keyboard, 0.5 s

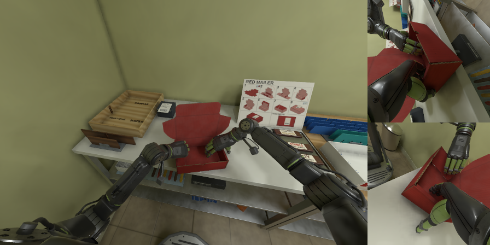R 186 562 388, 3 99 15, -99 5 -13, 96, tips 15 -12 123, 21 106 124, 5 107 125, -13 107 121, -27 102 103. L -28 541 384, -12 77 63, -99 -4 -13, 31, tips 14 -23 124, 21 -72 125, 4 -67 124, -12 -68 122, -27 -69 109. Base. Camera 580, 0 66 75, 100 0 0

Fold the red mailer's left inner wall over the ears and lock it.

L> d1 f10 s8 k12 q1 l1 thumb 0 1 0 index 0 -2 0 middle 0 5 0 ring 0 6 0 little -1 4 0
